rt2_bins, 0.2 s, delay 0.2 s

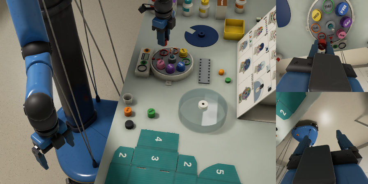R 411 -441 144, 0 0 -100, 0 -100 0, 94. L 313 202 108, 0 0 -100, 14 -99 1, 27. Base. Camera 1046 -717 1113, -47 48 -75, 75 66 -5

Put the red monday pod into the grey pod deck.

0 128 128 128 128 128 128 0 128 128 127 128 128 128 194 128 128 128
